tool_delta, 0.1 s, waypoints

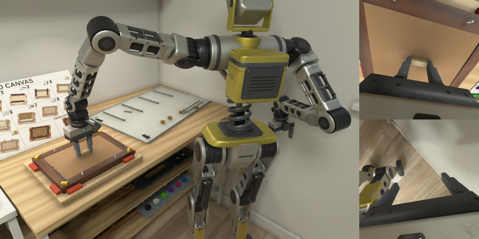R 536 652 1072, 20 98 3, 93 -20 30, 110. L -357 576 813, 0 100 0, -65 0 -76, 39. Base. Camera 637, 2 46 89, 100 -4 0

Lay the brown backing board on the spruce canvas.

R500500500500500500500 L499501501499499500490 B500500500
